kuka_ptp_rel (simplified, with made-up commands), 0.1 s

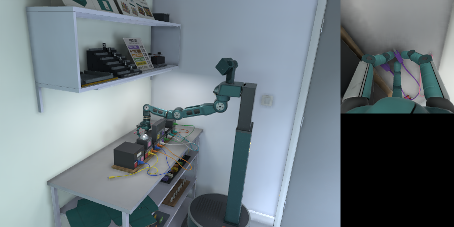R joints -7 66 35 28 -106 57, 691 111 859, 31 -5 -95, 63 -74 25, 20, tips 0 -17 152, 16 9 152, -17 10 153. Torso joints 556. Base. Camera -207 1836 1671, 34 -89 -30, -93 -36 4

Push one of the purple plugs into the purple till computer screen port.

PTP_REL {A1 -0.02, A2 0.54, A3 -1.20, A4 -0.07, A5 0.58, A6 -0.29}
GRIP(14.8)
SET_middle({middle_x 2.7, middle_y -1.0, middle_z 0.1})
